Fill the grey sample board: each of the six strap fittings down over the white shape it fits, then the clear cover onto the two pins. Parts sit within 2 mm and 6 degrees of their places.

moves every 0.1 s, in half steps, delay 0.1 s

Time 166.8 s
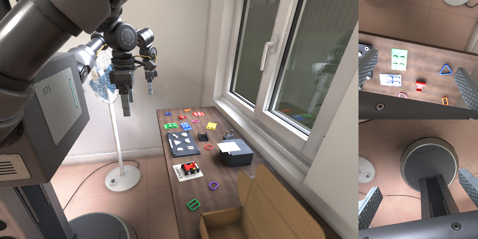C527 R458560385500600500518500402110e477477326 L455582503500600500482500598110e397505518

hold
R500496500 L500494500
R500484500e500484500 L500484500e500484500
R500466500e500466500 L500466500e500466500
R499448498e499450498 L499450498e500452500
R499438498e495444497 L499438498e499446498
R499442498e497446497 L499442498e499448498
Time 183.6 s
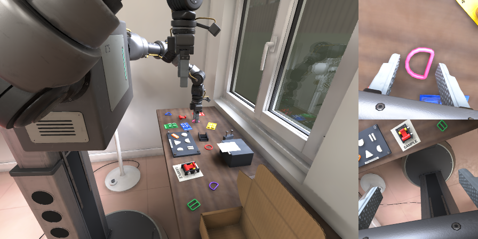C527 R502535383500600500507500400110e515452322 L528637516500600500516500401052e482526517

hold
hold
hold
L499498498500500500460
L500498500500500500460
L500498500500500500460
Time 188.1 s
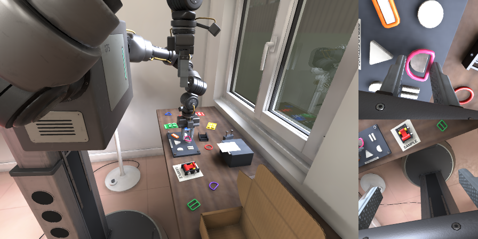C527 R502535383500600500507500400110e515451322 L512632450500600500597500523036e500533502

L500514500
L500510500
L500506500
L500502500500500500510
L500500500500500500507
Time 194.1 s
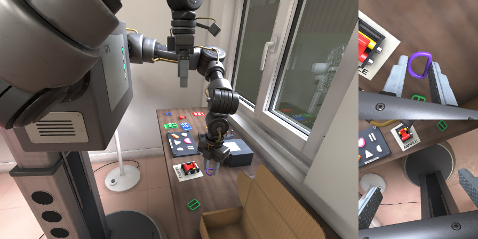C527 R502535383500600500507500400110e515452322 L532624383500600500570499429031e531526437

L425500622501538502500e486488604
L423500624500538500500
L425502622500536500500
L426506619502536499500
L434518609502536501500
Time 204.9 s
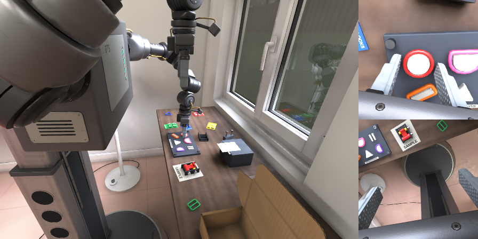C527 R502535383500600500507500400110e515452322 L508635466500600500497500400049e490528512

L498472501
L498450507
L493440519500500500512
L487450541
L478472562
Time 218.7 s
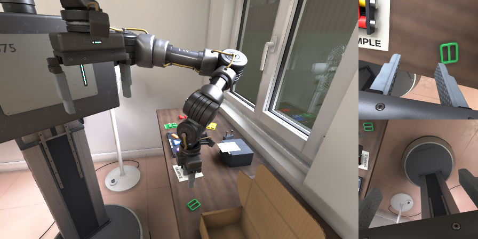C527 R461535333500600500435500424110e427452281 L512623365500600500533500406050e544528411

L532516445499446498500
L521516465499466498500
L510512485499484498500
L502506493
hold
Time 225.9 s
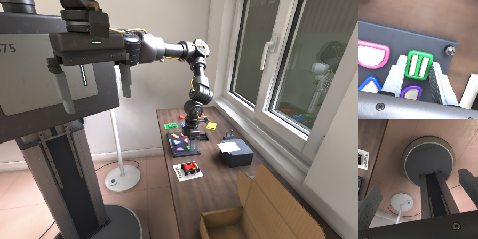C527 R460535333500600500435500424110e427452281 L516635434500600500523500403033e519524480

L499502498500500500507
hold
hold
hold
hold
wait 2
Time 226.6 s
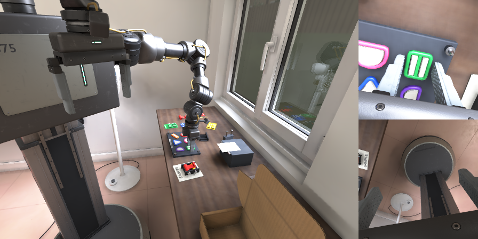C527 R461535333500600500435500424110e427452281 L516636434500600500523500403040e520524480

L500498500
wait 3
L500486500
L500466500
L507436494
L516416483500498500500
L538404464500494500500
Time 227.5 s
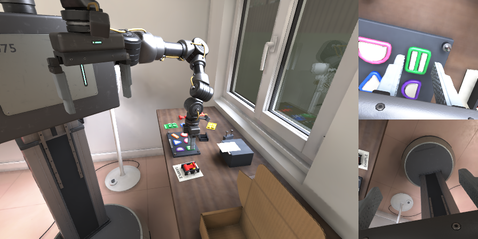C527 R461535333500600500435500424110e427452281 L516630434500600500523500403040e518522482

L555410447502492499500
L577432428502490499500e551492446
L592458413502488499500e567492422
L602480406500488500500
L603492404500488500500
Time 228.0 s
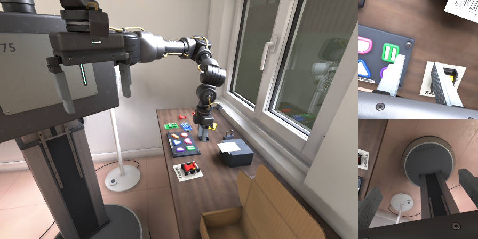C527 R460534333500600500435500424110e427451281 L530612421500600500529500404040e524519476

L603498402500488500500
L603500402500488500500
L603500402500488500500e550498386
L603500402500488500500e541496384
L603500402499488498500e536498379
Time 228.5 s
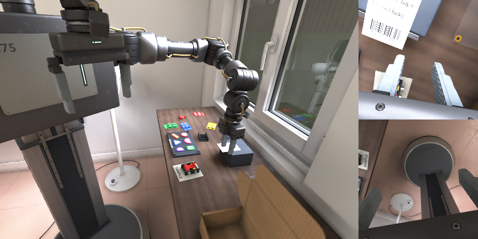C527 R460535333500600500435500424110e427451281 L554611399499600500538500408040e538519452

L603502402499488498500e528504373
L601516404499490498500
L600534407499490498500
L589560418501490498500
L574574431501490498500
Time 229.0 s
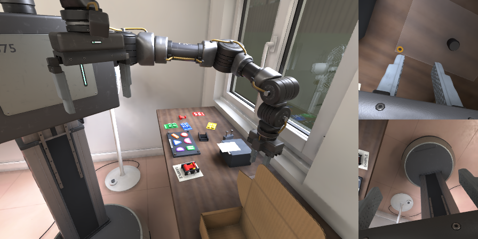C527 R460535333500600500435500424110e427452281 L579614376499600500547500412040e545521420

L553566452501492498500
L535548469
L517522487
L508510498499500498500
hold
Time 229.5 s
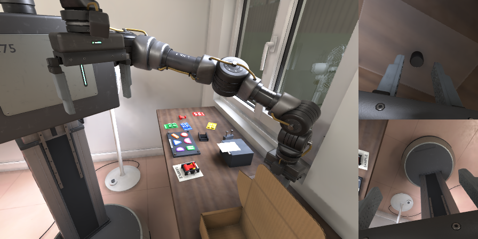C527 R461535333500600500435500424110e427452281 L590626365499600500551500414040e540533392

L501502502
hold
L495504497
L488512495
L484520494
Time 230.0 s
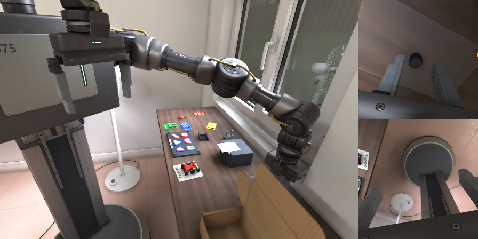C527 R461535333500600500435500424110e427452281 L591627365500600500551500414040e540533392

L486524496
L491526496
L497526497
L498524499
L500518500
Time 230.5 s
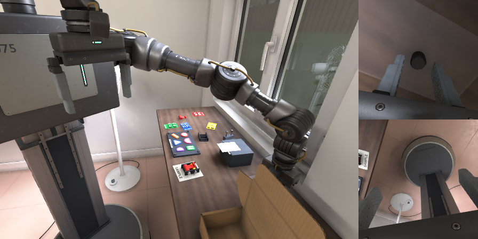C527 R461535333500600500435500424110e427452281 L588632364500600500551500414040e539536392

L500510500
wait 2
L500500500
hold
L500500500500500500460
hold
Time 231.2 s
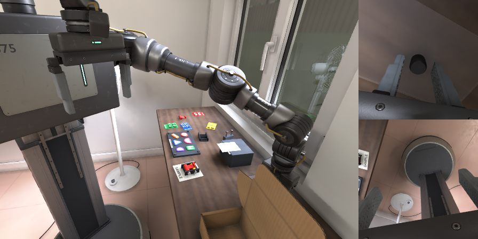C527 R460535333500600500435500424110e427452281 L588635364500600500551500414040e538539390

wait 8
L501500502
hold
hold
L500484500
L499464502
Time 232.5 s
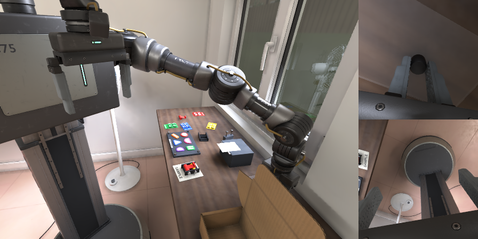C527 R460535333500600500435500424110e427452281 L588635364500600500551500414023e538539390

L492432509e528436563
L481410520e532420589
L462394540e532414620
L442398558e522426635
L423416580501502502500e508442650
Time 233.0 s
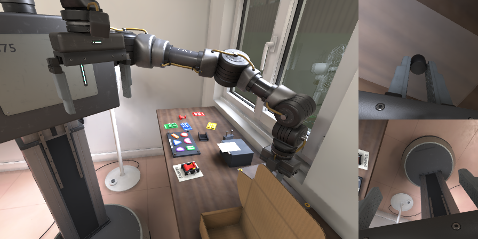C527 R461535333500600500435500424110e427452281 L585620367501600500551500414023e544525406

Re500502500 L409440595e495448649
L401468604501502502500e483462642
L397486605501502502500
L397498605501502502500
L399500604501502502500
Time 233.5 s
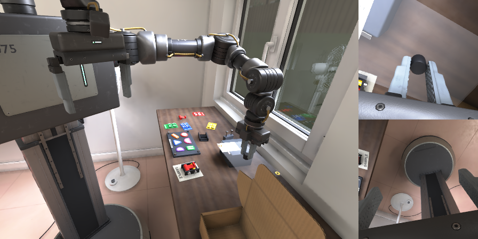C527 R461535333500600500435500424110e427452281 L565607388501600500550499414023e542515440

L398502607501502502500
L398500607501502502500
L397500605501502502500
L399500604
L399504604501502502500
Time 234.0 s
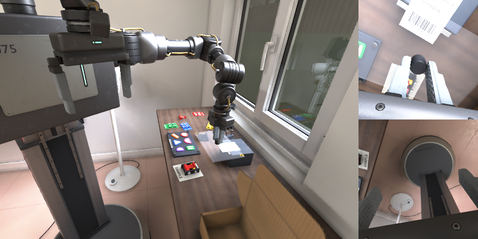C527 R461535333500600500435500424110e427452281 L541607412501600500549499413023e530517468

L399508604
L399526604501502502500
L402548601501502502500
L411572590
L426582575500502500500e437498547
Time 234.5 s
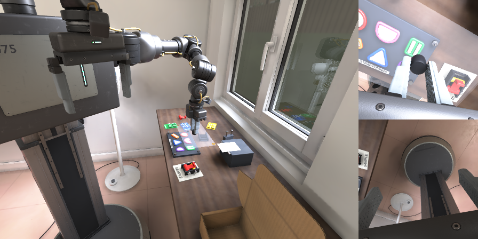C527 R460535333500600500435500424110e427452281 L517612436500600500547500412023e509518491

L449570554e464498525
L467548537e482494511
L484522517
hold
hold
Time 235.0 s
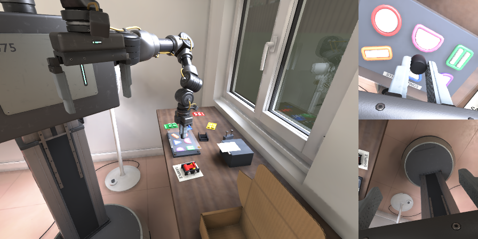C527 R461535333500600500435500424110e428452281 L505626449500600500546500411023e501517497

hold
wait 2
L499502498
L499506498500502500500
L500512500e514498492
L500514500e518496491
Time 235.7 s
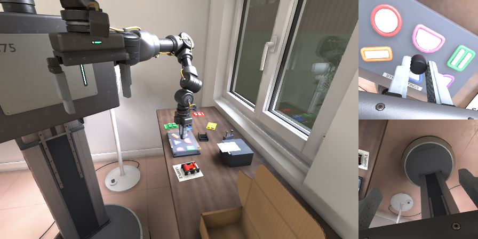C527 R460535333500600500435500424110e428452281 L505627448500600500546500411023e501517496

L500514500e516498489
L500512500e512500492
Le507500494
L500504500500500500515
hold
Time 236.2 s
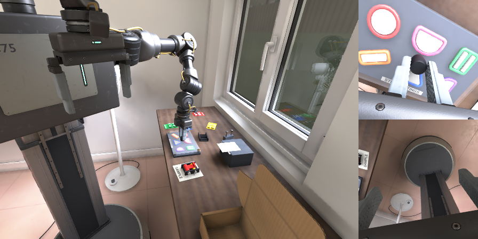C527 R460535333500600500435500424110e427452281 L505630448500600500546500411023e504516494

hold
hold
hold
hold
L498482501
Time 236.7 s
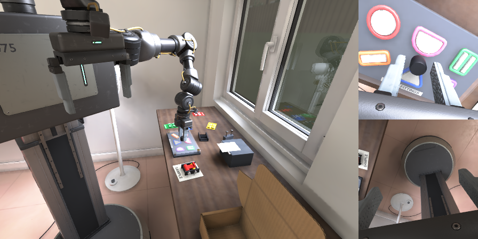C527 R461535333500600500435500424110e428452281 L505630448500600500546500411038e505517494

L499462498500500500540
L502432491500500500540
L508414483500500500540
L514410471500500500540
L519422465500500500540
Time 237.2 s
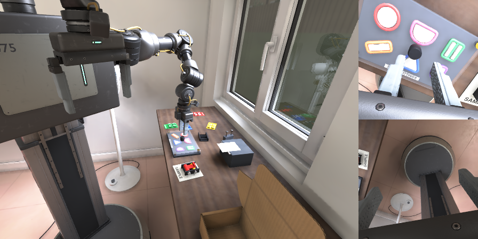C527 R460535333500600500435500424110e428452281 L506617447500600499546500411038e500514497

L517450466502500499540
L514476475502500499540
L506494486500500500540
L503500495500500500537
hold
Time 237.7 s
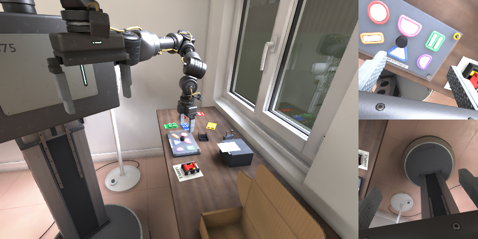C527 R461535333500600500435500424110e428452281 L509609441500600500546500411095e503513495

hold
hold
hold
hold
hold
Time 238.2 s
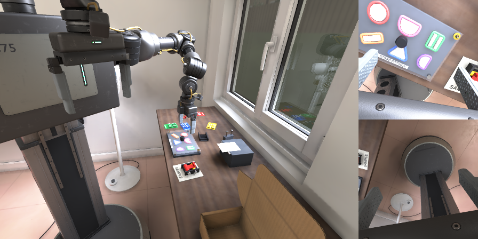C527 R461535333500600500435500424110e428452281 L509609441500600500546500411110e503513495

hold
hold
hold
hold
hold
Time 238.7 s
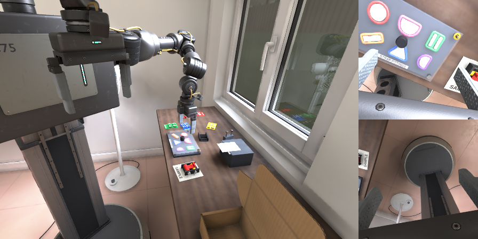C527 R460535333500600500435500424110e428452281 L509609441500600500546500411110e503513495

done
